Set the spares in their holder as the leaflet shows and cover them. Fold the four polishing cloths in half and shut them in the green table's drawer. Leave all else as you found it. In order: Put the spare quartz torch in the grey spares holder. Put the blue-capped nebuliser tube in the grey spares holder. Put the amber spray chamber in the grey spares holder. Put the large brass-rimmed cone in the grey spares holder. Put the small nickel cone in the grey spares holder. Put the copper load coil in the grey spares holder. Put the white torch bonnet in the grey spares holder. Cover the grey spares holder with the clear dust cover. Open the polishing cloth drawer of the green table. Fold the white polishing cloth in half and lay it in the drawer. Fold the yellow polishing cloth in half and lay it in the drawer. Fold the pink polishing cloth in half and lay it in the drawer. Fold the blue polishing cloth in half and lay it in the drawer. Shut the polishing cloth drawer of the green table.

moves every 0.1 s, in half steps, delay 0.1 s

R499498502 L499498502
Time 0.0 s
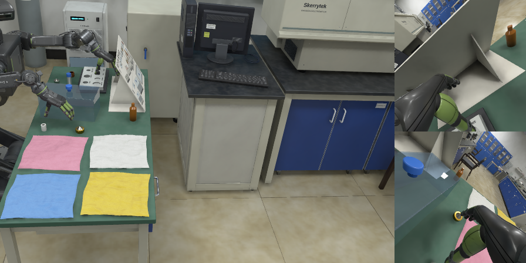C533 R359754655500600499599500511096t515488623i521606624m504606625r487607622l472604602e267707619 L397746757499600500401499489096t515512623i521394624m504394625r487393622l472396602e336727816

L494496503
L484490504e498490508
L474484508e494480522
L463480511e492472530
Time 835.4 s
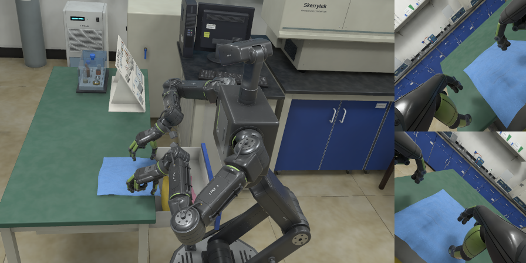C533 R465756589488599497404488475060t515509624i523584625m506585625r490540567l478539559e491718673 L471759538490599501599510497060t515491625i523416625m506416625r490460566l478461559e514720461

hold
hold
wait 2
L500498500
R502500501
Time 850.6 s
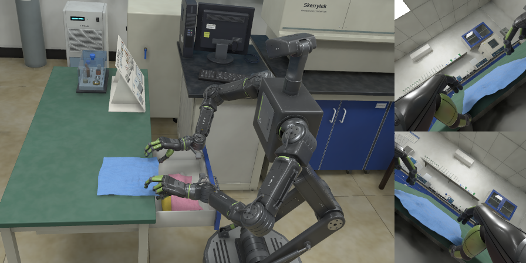C533 R473768607427564476439423480056t515512624i523582626m506583625r490540566l478539559e542733694 L480772552424564508564576493056t515489625i523417625m506417625r490460566l478461559e570732485

R506494501t500508499i500495499m500495499r500500499l500500499e496492502 L505494499t500494499i500504499m500504499r500500499
R506494501t499504500i500495500m500495500r500500501l500500501 L505494499t500496500i500505500m500505500r500500501
R503492502t499504500m500495500l500500501 L505494499t500496500r500500501
R506494501t500503500i500496500m500496500 L504494500t500497500i500504500m500504500
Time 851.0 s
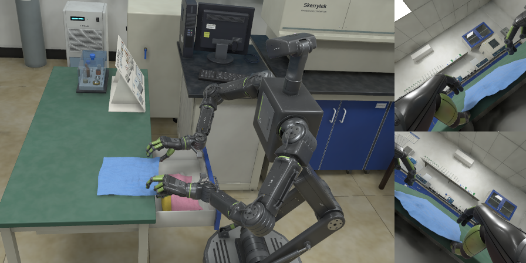C533 R474767607427564476439423480043t515519624i523576625m506577625r490540565l479539559e542732695 L481771552424564508564577493045t515483624i523423625m506423625r490460566l479461559e571732485

R506492501i500495500m500495500 L504494500t500497500i500504500m500505500
R504494500t500503500i500495500m500495500 L504494500t500497500i500504500
R504494500t500503500 Lt500497500i500504500m500504500
Rt500506499i500498499m500497499r500500499l500500499 Lt500496500
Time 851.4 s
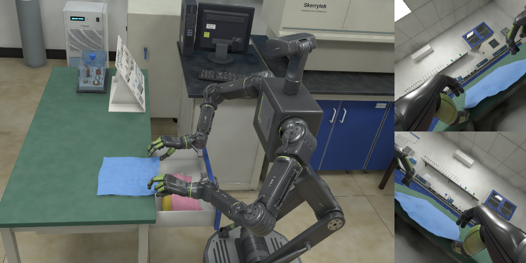C533 R475766608427564476439423480034t515522624i523571625m506571625r490540566l479539560e542731695 L482770552424564507564577493036t515480624i523428625m506428625r490460566l479461559e571732485

Rt500499500i501500500m500499500l500499500 Lt500497500i500501500r500500499
Rt500504500i500498500m500498500l500500499 Lt501490498i500504499m500505498r500500498l500499498
Rt501511498i499494499m500494499r500501498l500501498 Lt500499500i501500500m500501500r499500500l499500500
Rt500500501i500501500m500501500r500500501l501500500 Lt500493499i500504500m500503500r500500499l500500499
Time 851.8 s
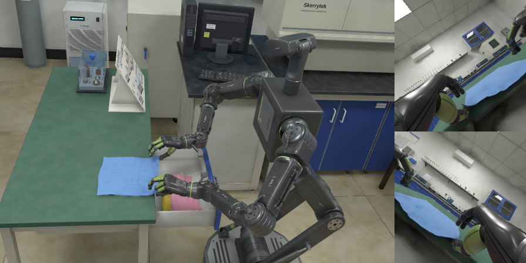C533 R475766608427564476439423480029t515524624i524569625m506569625r490540566l479539559e542731695 L482770552424564507564577493028t516474624i523431625m506432624r490460565l479461559e571732485

Ri500503501r500500501 Lt499504501i500498501m500497501r500500501l500500501
Rl500500501
hold
Rt500499500
